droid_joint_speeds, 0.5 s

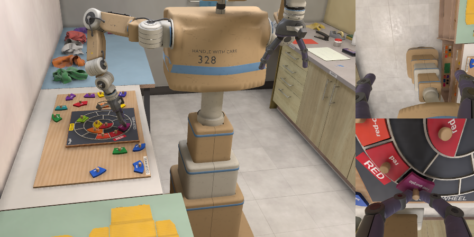R joints 82 137 -147 123 -40 -7 -116, -72 -402 59, -1 32 -95, -100 3 2, 6, tips 0 -10 145, 0 13 146. L joints 157 -8 -146 75 -37 78 -92, 394 109 508, 0 0 -100, 0 -100 0, 126, tips 0 75 146, 0 -74 147. Torso joints 556. Base. Camera 1381 -420 897, -86 16 -49, 17 98 3

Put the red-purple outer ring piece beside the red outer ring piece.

[0.22, 0.14, 0.01, -0.08, -0.23, -0.05, -0.09, 1.00, 0.000, 0.000, 0.000, 0.000, 0.000, 0.000, 0.00, 0.00, 0.00, 0.00, 0.00, 0.00, 0.00, 0.00, 0.000, 0.000, 0.000, 0.000, 0.000, 0.000, 0.001, 0.000, 0.000, 0.000]
